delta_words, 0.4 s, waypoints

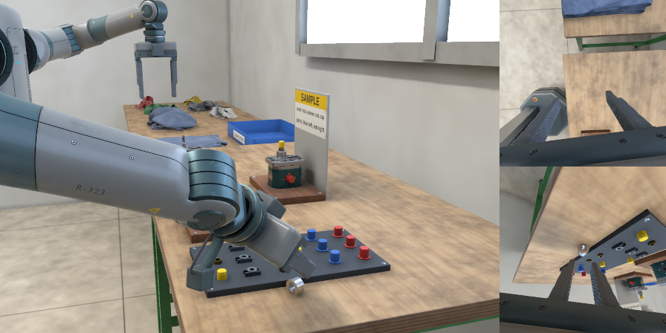R 64 313 653, 44 63 64, -70 -20 68, 32. L -303 154 1582, 0 100 1, 93 0 37, 95. Base. Camera 368, 0 25 97, 100 1 0

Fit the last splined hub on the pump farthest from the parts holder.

R left 2 down 33 away 3 tipaway 2 cw 5 tipright 1 L right 0 tipaway 0 B500500500
